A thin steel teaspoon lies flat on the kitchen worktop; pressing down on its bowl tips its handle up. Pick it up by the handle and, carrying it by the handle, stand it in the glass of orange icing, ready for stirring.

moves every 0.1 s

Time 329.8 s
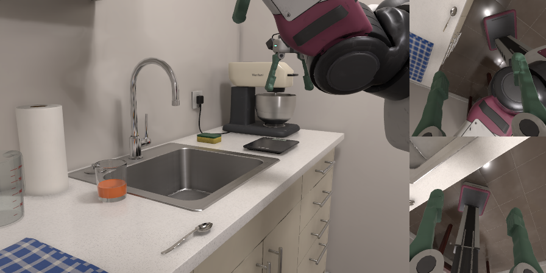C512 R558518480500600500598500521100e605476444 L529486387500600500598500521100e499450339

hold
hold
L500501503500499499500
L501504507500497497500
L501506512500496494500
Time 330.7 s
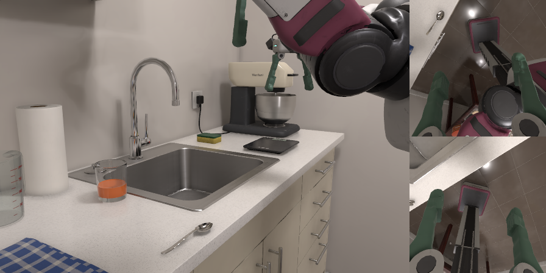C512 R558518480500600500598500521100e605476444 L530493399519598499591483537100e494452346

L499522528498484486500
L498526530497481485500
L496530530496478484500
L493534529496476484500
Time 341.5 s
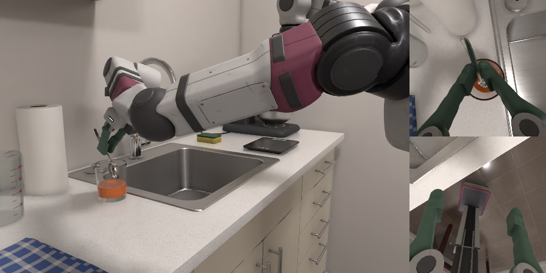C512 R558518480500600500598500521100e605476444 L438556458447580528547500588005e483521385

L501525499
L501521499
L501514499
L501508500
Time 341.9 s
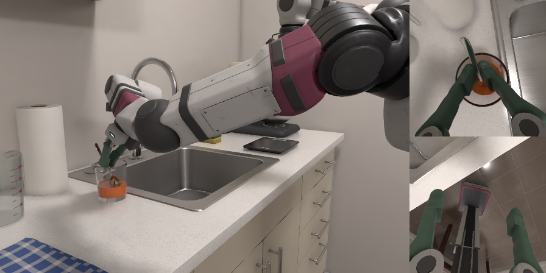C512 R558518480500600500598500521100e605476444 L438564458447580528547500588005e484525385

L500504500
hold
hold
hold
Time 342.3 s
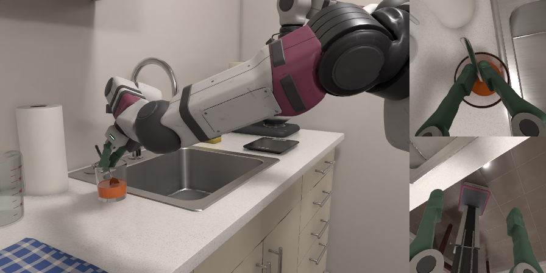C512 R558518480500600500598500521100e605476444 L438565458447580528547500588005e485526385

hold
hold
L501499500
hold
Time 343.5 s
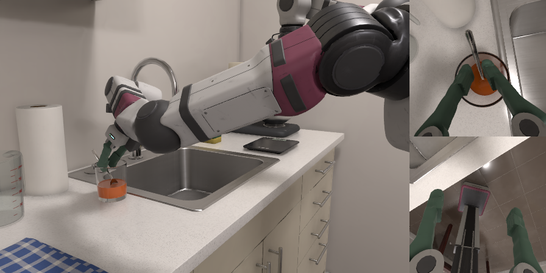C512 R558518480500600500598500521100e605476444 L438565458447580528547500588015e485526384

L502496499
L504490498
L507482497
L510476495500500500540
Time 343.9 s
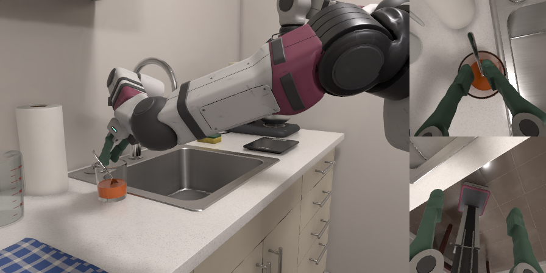C512 R558518480500600500598500521100e605476444 L441559457447580528547500588015e484524383

L512472493500500500540
L514470492500500499540
L515470492500500499540
L514473493500500500540
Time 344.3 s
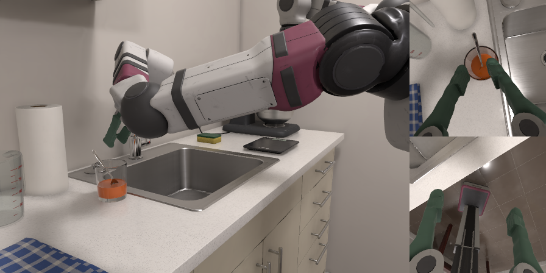C512 R558518480500600500598500521100e605476444 L447546453447580529547499588034e481518380

L511479494500499500540
L508486496500500500540
L504493498499500500533
hold
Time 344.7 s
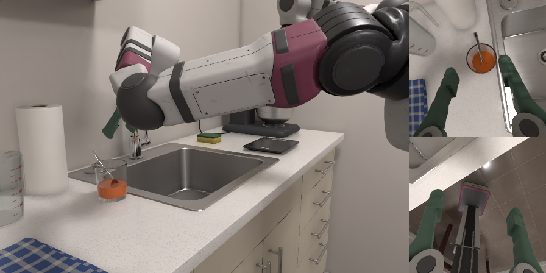C512 R558518480500600500598500521100e605476444 L450541452447580528547500589070e479515379

hold
hold
hold
hold
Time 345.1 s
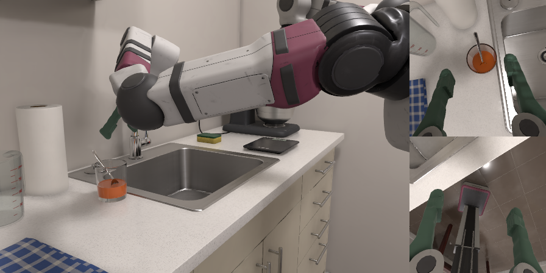C512 R558518480500600500598500521100e605476444 L449541452447580528547500589080e479515379

hold
hold
hold
hold
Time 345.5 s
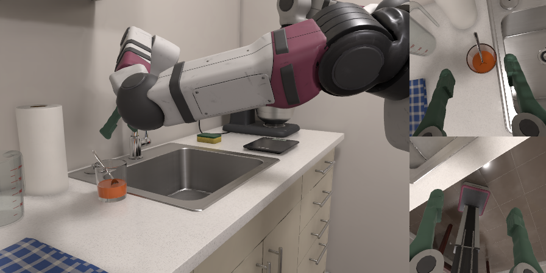C512 R558518480500600500598500521100e605476444 L449541452447580528547500589080e479515379

hold
hold
hold
hold
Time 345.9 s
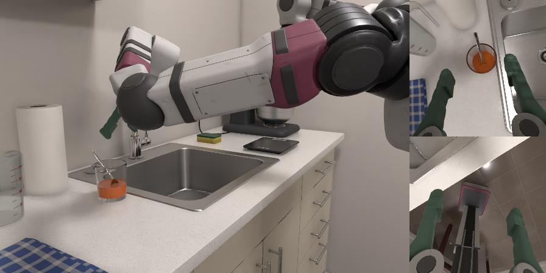C512 R558518480500600500598500521100e605476444 L450541452447580528547500589080e479515379

hold
hold
hold
hold
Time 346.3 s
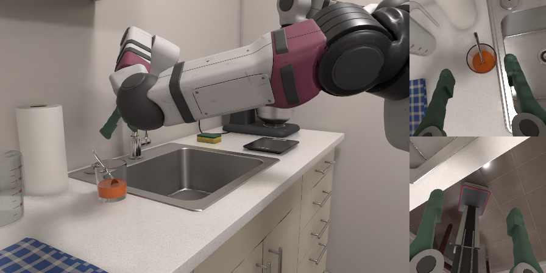C512 R558518480500600500598500521100e605476444 L449541452447580528547500589080e479515379

done
